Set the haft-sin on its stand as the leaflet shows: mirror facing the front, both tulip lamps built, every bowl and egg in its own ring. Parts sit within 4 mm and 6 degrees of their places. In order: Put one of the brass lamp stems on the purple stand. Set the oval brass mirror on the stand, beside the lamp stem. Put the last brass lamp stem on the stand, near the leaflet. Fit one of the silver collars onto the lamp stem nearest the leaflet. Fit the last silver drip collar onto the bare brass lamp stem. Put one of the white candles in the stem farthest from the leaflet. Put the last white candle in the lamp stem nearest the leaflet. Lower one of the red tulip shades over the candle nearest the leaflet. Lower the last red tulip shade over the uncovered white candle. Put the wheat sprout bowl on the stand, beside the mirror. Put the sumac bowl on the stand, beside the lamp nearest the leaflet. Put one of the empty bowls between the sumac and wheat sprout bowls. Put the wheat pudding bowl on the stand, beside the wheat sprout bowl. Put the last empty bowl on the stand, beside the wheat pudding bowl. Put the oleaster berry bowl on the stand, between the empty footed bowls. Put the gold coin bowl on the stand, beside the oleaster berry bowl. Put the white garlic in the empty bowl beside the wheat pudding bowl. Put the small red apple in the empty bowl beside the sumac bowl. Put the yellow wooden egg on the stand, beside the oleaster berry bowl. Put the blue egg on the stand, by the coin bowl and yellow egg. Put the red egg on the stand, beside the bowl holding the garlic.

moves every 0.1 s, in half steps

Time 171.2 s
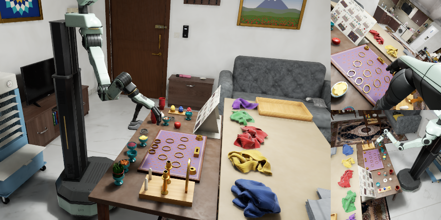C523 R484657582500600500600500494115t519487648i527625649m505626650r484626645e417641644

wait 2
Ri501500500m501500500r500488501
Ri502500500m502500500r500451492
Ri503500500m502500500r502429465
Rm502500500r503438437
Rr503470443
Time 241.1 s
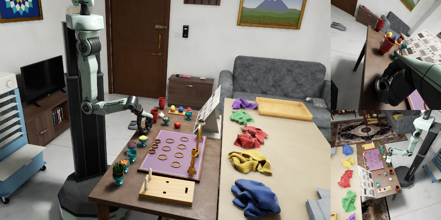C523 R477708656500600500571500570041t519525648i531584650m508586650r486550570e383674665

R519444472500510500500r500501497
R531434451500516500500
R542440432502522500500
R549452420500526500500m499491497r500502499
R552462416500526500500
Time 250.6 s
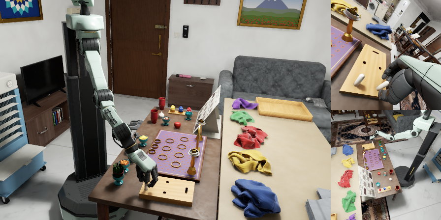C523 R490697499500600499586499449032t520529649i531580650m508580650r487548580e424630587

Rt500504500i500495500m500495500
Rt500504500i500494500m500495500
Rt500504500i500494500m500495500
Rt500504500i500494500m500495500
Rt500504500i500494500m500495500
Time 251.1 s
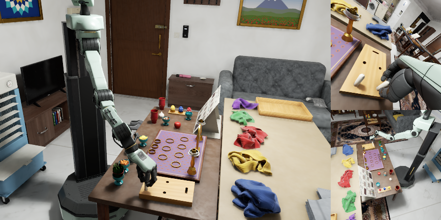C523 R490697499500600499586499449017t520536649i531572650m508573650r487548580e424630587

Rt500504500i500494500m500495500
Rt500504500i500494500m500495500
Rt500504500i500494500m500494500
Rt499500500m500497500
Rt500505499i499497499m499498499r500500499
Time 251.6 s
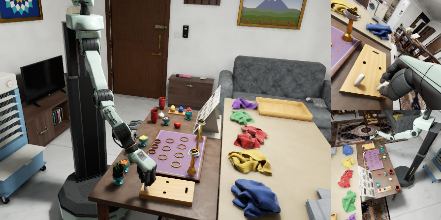C523 R490697499500600499586499449008t520539649i531564651m509566651r487548580e424630587

Rt501511497i499497498m499497497r500500496
Rt501515495i498496497m499495496
Rt501513496m500495497r500500496
Rt501513496i498493497m500493497r500500496
Rt501511497
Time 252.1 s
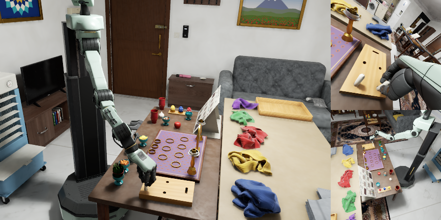C523 R490697499500600499586499449005t520542648i531565650m508567650r487548575e424630587

Ri499492498r500500497
Rr500501497
R500496500
R500482500t500512497i498494498r500501497
R500464500
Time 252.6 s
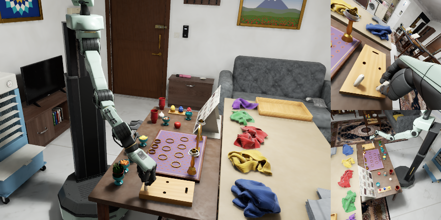C523 R490696499500600499586499449005t520541648i531563650m508566650r487549571e424631588

R500448502r500501497
R506440505
R526440518
R547442532r500502499
R562448542
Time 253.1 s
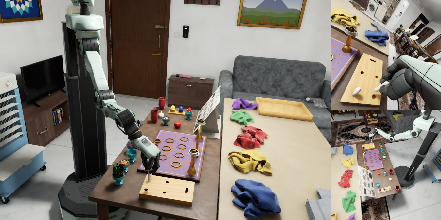C523 R495680503500600499586499449005t520541649i531564650m508567650r486551567e427632590

R572452549
R574456551
R574458551
R574460551
R576460551
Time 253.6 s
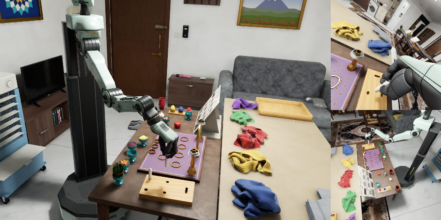C523 R516668517500600499586499449005t520541649i531564650m508567650r486552567e438631596

R578460551
R576460551
R576462551
R578464551
R574472551
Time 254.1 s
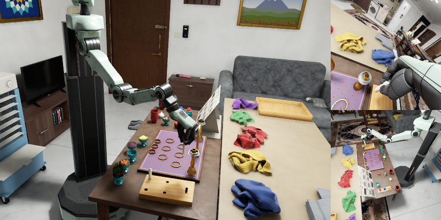C523 R538657531500600499586500449005t520541649i531564650m508567650r486552567e451624601

R568478546
R549492535500500500500
R528506521
R511508507
hold
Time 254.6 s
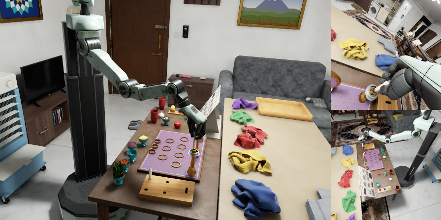C523 R549656539499600500586500449005t520541649i531564650m508567650r486552567e457619604

R500500500
hold
hold
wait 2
R498502500
R498506502502500498500
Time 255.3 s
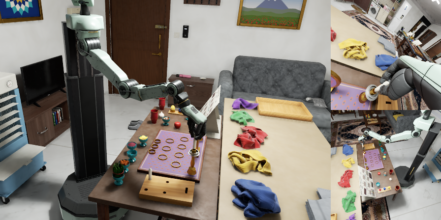C523 R549656539500600500586500449005t520541649i531564650m508567650r486552567e457619605

R500508502
R500510500
R500512502
R500512502
R500510500
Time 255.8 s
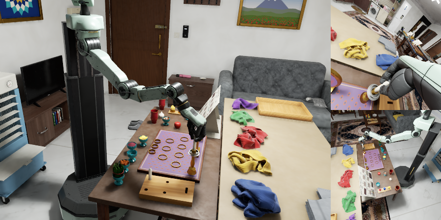C523 R549659540501600501586500449005t520541649i531564650m508567650r486552567e457621605

R500510500
R500512500
R500512500
R498510500
R498510500
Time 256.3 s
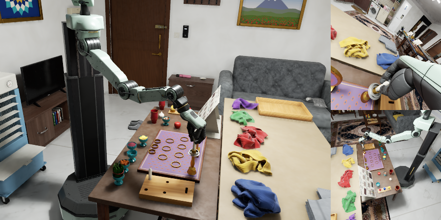C523 R549662539501600501586500449005t520541649i531564650m508567650r486552567e456621605

R500510500
R500510500
R500510500
R500512500
R500510500
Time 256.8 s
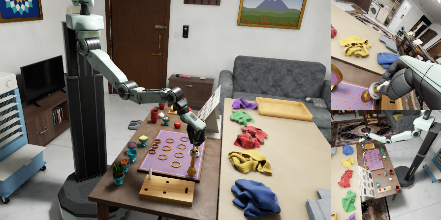C523 R549665539501600501586500449005t520541649i531564650m508567650r486552567e456622605

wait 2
R500502500t500508498i499496499m500496499
R500504500t500502500i500499500m500499500
Rt500499500i500501500m500501500
R500502500
Rt500499500i500501500m500501500
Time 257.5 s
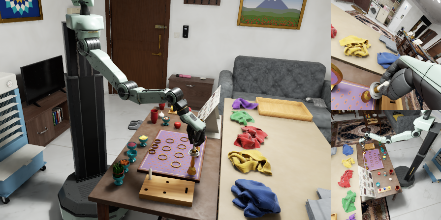C523 R549665539501600500586500449008t520539649i531565651m508568650r486552567e456622605

Ri500501500m500501500
R500498500t500497500i500504500m500504500
R500490500t500493499i500510499m500510499r500498505
R500474500t500490500i499515499m500513500r500497507
R498460500t500489500i500515500m500512500r500497509
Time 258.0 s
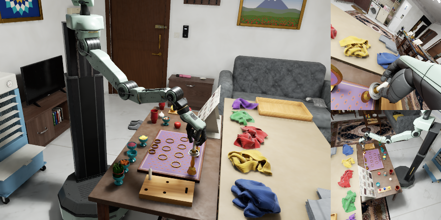C523 R549663539501600501586500449023t520533649i531574650m508577649r487550571e456622605

R494450497t500493500i500510500r500499507
R486446495t500498500r500499505
R461460486t500501500r500500503
R434482476r500500502
R415504468
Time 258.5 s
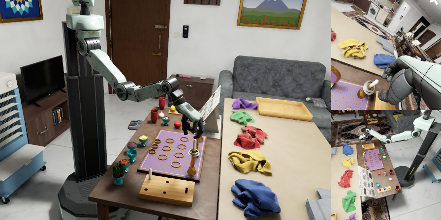C523 R543652537501600500586499449037t520528649i531584650m508584650r487548579e453624603

R407518463
R407532463500500502500
R411542466
R417552468
R420558471
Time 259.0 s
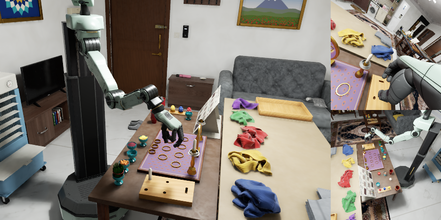C523 R516661527501600500586499449036t520528649i531584650m508584650r487549579e438636601

R422562471
R426566471
R432570476
R440568478
R459558484
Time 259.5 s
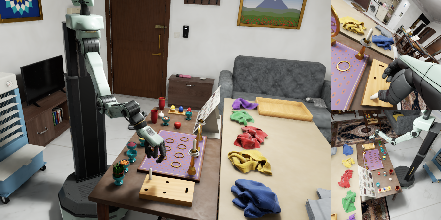C523 R497679520501600500586500449036t520528649i531584650m508584650r487549579e425645602

R479544492
R492522497
hold
hold
R500512502
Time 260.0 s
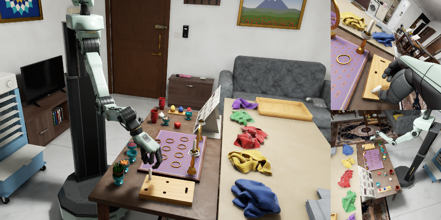C523 R494685519500600500586500449036t520528649i531584650m508584650r487549579e423647603

R500526502
R502538500
R502544500
R500540500
R498530500
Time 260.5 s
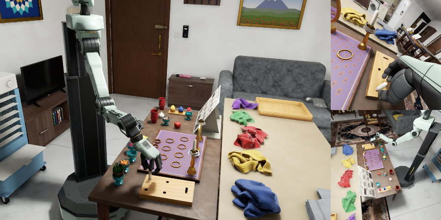C523 R494695519500600500586500449036t520528649i531584650m508584650r487549579e422648604

R498514500
hold
R500500500
hold
Rt500502500i500499500m500498500
Rt500505500i500496500m500495500
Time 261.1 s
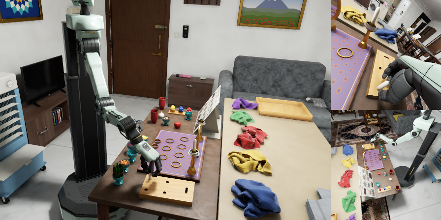C523 R494697519500600500586500449035t520529649i531583650m508583650r487549579e422648604

Rt500505500
Rt500505500i500496500m500495500
Rt500505500i500496500m500495500
Ri500496500m500495500
Rt500504500i500496500m500495500
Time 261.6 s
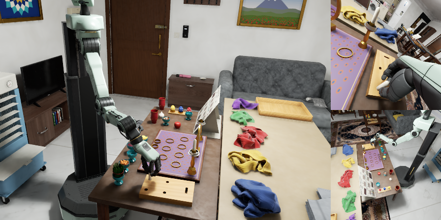C523 R494697519500600500586500449020t520536649i531577650m508575650r487549579e422648604

Rt500504500i500495500m500495500
Rt499504500m500495500
Rt499505500i500495500m500495500
Rt500505500i500495500m500495500
Rt500502500i500495500m500495500
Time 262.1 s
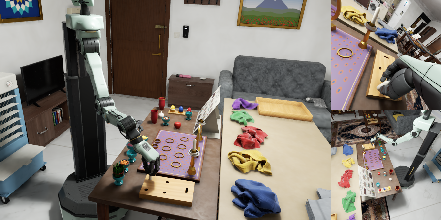C523 R494697519500600500586500449009t520541649i531570650m508569651r487549579e422648604

Rt500500499i500495500m500500499
Ri500495500
Ri500495500m500501499
Rt500505499i499499499m500496499
Rt501511498i499498499m500494499r500500497
